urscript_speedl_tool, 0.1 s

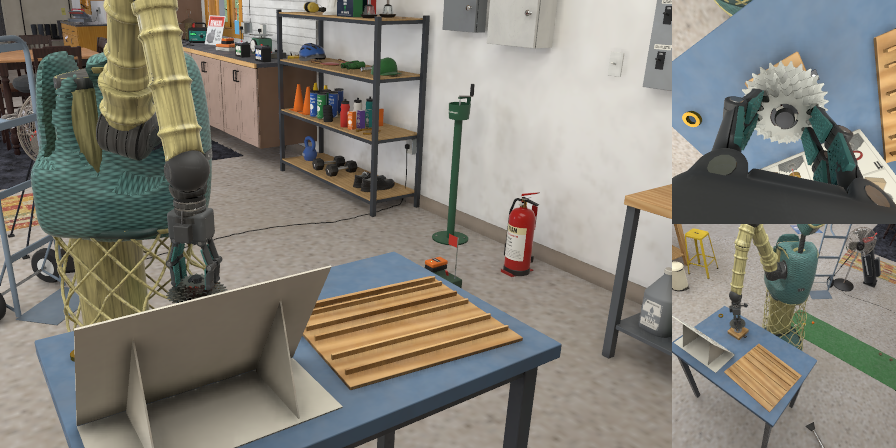R -291 571 1226, 0 100 0, 97 0 -23, 62. Base. Camera 716, 0 35 94, 100 -1 0

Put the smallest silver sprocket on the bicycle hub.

speedl(in_tool([0.000, 0.000, 0.000, 0.00, 0.00, 0.00]), a=5)
rq_move(79)
set_base([0.000, 0.000, 0.00])
